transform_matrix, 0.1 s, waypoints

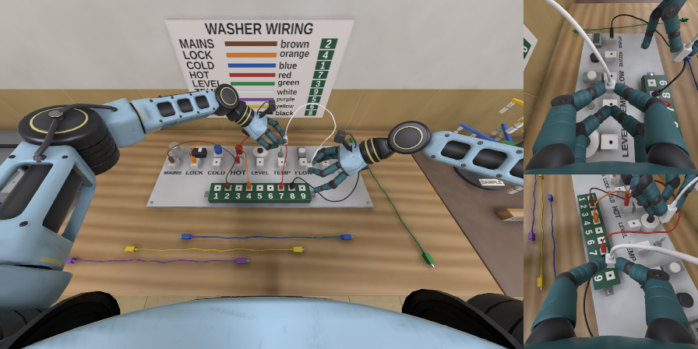R 439 -165 148, 18 66 -73, 97 -24 2, 8, tips 19 -12 131, 19 12 130, -19 54 133, -19 -57 132. L 562 -62 147, 1 -74 -68, -100 0 -2, 7, tips 19 10 130, 19 -13 130, -19 -5 130, -19 5 130. Base. Camera 127 -2 560, 58 0 -81, -1 -100 0
right matrix: 0.166 0.969 0.181 0.439 0.708 -0.245 0.663 -0.165 0.687 0.018 -0.727 0.148; gripper: 0.008; thumb: 0.019 -0.012 0.131; index: 0.019 0.012 0.130; middle: -0.019 0.054 0.133; ring: -0.019 -0.057 0.132
left matrix: -0.015 -1.000 0.009 0.562 -0.677 0.004 -0.736 -0.062 0.736 -0.017 -0.677 0.147; gripper: 0.007; thumb: 0.019 0.010 0.130; index: 0.019 -0.013 0.130; middle: -0.019 -0.005 0.130; ring: -0.019 0.005 0.130
base: 0.000 0.000 0.000

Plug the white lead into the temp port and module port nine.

right matrix: 0.164 0.968 0.188 0.438 0.707 -0.248 0.662 -0.165 0.688 0.024 -0.726 0.107; gripper: 0.000; thumb: 0.019 0.004 0.124; index: 0.019 -0.015 0.115; middle: -0.019 0.055 0.133; ring: -0.019 -0.058 0.132
left matrix: -0.023 -1.000 0.010 0.560 -0.663 0.008 -0.749 -0.062 0.748 -0.024 -0.663 0.103; gripper: 0.000; thumb: 0.019 -0.010 0.120; index: 0.018 0.023 0.105; middle: -0.019 0.026 0.106; ring: -0.019 -0.027 0.107
base: 0.000 -0.001 0.000
